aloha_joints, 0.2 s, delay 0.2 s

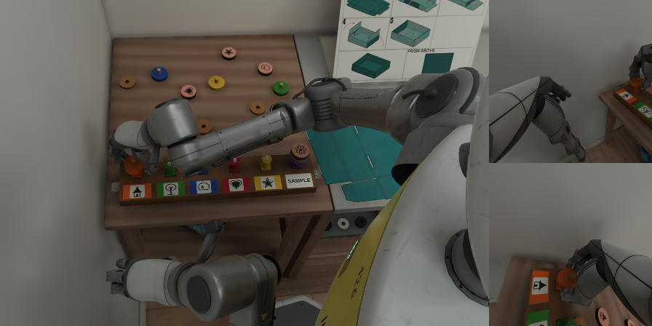R joints 27 33 -49 110 12 -77 57, 605 -148 847, -1 0 -100, 100 8 -1, 37, tips 14 24 134, 26 77 135, 7 77 135, -11 44 64. L joints 2 7 -56 134 -34 -105 80, 409 46 926, 19 -29 -94, -86 -51 -2, 104, tips 9 10 133, 25 -112 135, 6 -113 135, -11 -113 131. Torso joints 792. Base. Camera 202 209 1718, 19 -48 -86, -88 -47 7
[0.030, 0.123, -0.986, 2.330, -0.587, -1.829, 1.390, 1.00, 0.009, 0.010, 0.133, 0.025, -0.112, 0.135, 0.006, -0.113, 0.135, -0.011, -0.113, 0.131, 0.469, 0.585, -0.854, 1.912, 0.216, -1.341, 0.987, 0.36, 0.014, 0.024, 0.134, 0.026, 0.077, 0.135, 0.007, 0.077, 0.135, -0.011, 0.044, 0.064, 0.792, 0.000, 0.000, 0.000]

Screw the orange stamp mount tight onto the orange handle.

[0.031, 0.121, -0.987, 2.331, -0.588, -1.830, 1.390, 1.00, 0.009, 0.010, 0.133, 0.025, -0.112, 0.135, 0.006, -0.113, 0.135, -0.011, -0.113, 0.131, 0.477, 0.311, -0.795, 1.746, -0.099, -1.804, 1.475, 0.22, 0.015, 0.045, 0.129, 0.025, 0.066, 0.133, 0.007, 0.067, 0.132, -0.011, 0.045, 0.061, 0.791, 0.000, 0.000, 0.000]
